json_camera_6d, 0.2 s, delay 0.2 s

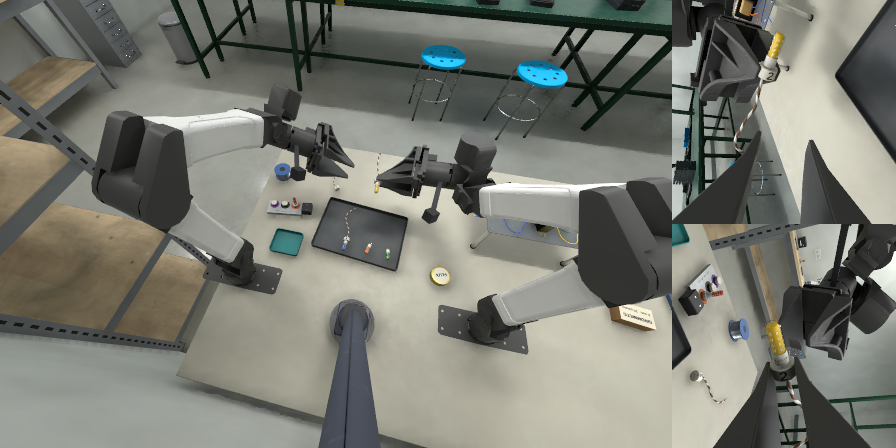R 105 -98 573, -95 -19 25, -11 -54 -84, 16. L 25 -128 589, 92 25 29, -38 57 73, 33. Camera 629, 0 -50 -86
{"right": {"position": [0.105, -0.098, 0.573], "rotation": [-0.292, 0.822, -0.490, -0.113, -0.538, -0.835], "gripper": 0.016}, "left": {"position": [0.025, -0.128, 0.589], "rotation": [-0.017, 0.787, -0.617, -0.381, 0.566, 0.731], "gripper": 0.033}}

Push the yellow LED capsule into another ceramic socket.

{"right": {"position": [0.073, -0.071, 0.588], "rotation": [-0.310, 0.819, -0.482, -0.358, -0.570, -0.739], "gripper": 0.012}, "left": {"position": [-0.003, -0.147, 0.609], "rotation": [0.102, 0.773, -0.626, -0.580, 0.558, 0.594], "gripper": 0.033}}
